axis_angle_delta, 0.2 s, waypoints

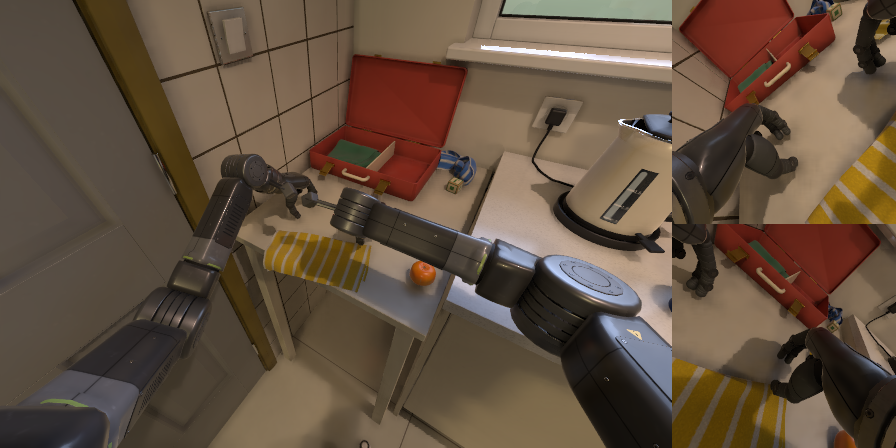R 602 69 859, 16 0 -99, 97 -20 15, 35, tips 15 22 124, 24 72 125, 6 72 125, -10 40 67, -21 39 60. L 664 247 859, 12 -9 -99, -90 40 -15, 36, tips 15 -20 125, 24 -72 125, 6 -72 125, -9 -40 66, -22 -39 60. Base. Head 13 38. Camera 119 21 1337, 71 18 -68, 23 -97 -2

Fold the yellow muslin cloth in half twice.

right position: 0.9 -0.4 0.0; rotation: -0.08 -0.98 -0.18 0.2; gripper: 3.5; thumb: 0.0 0.0 0.0; index: 0.0 0.1 0.0; middle: 0.0 -0.1 0.0; little: 0.0 0.0 0.0
left position: 1.0 -0.3 -0.1; rotation: 0.02 -0.96 0.29 0.2; gripper: 3.4; thumb: 0.0 -0.1 0.0; index: 0.0 0.0 0.0; middle: 0.0 0.0 0.0; ring: 0.0 0.0 0.0; little: 0.0 0.0 0.0
base: 0.0 0.0 0.0
head: -0.1 0.2
